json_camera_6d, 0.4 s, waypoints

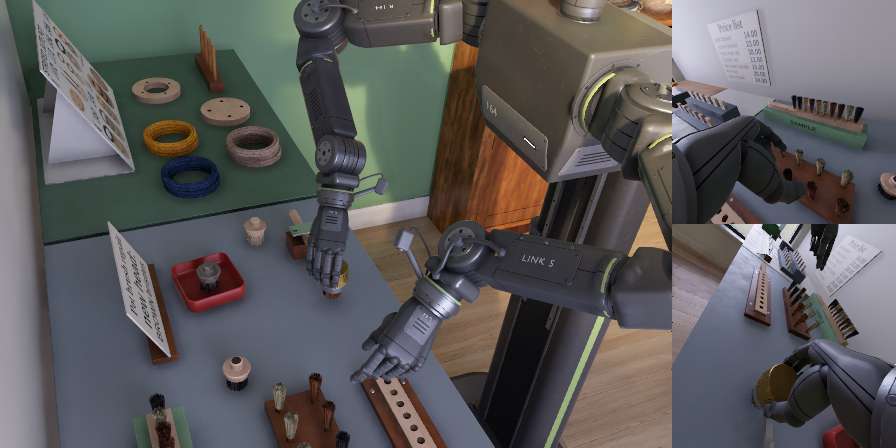R -3 82 1186, -5 79 61, -14 60 -79, 44, tips 13 13 104, 18 69 105, 3 69 105, -11 61 103, -23 64 92. L 35 181 886, -57 54 62, 29 -57 77, 29, tips 13 -11 104, 13 -68 105, 5 -36 62, -9 -34 55, -18 -33 50. Base. Camera 1707, 6 -79 -60
{"right": {"position": [-0.003, 0.082, 1.186], "rotation": [0.988, 0.130, -0.083, -0.145, 0.595, -0.790], "gripper": 0.044, "thumb": [0.013, 0.013, 0.104], "index": [0.018, 0.069, 0.105], "middle": [0.003, 0.069, 0.105], "ring": [-0.011, 0.061, 0.103], "little": [-0.023, 0.064, 0.092]}, "left": {"position": [0.035, 0.181, 0.886], "rotation": [-0.768, -0.618, -0.167, 0.292, -0.571, 0.768], "gripper": 0.029, "thumb": [0.013, -0.011, 0.104], "index": [0.013, -0.068, 0.105], "middle": [0.005, -0.036, 0.062], "ring": [-0.009, -0.034, 0.055], "little": [-0.018, -0.033, 0.050]}, "base": [0.000, 0.000, 0.000]}

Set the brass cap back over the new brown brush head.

{"right": {"position": [-0.003, 0.083, 1.188], "rotation": [0.980, 0.163, -0.112, -0.188, 0.587, -0.787], "gripper": 0.030, "thumb": [0.017, 0.058, 0.084], "index": [0.017, 0.040, 0.097], "middle": [0.004, 0.053, 0.101], "ring": [-0.010, 0.060, 0.102], "little": [-0.023, 0.065, 0.092]}, "left": {"position": [0.036, 0.182, 0.885], "rotation": [-0.766, -0.623, -0.158, 0.303, -0.567, 0.766], "gripper": 0.029, "thumb": [0.013, -0.011, 0.104], "index": [0.013, -0.067, 0.105], "middle": [0.005, -0.037, 0.061], "ring": [-0.009, -0.034, 0.055], "little": [-0.018, -0.033, 0.049]}, "base": [0.000, 0.000, 0.000]}
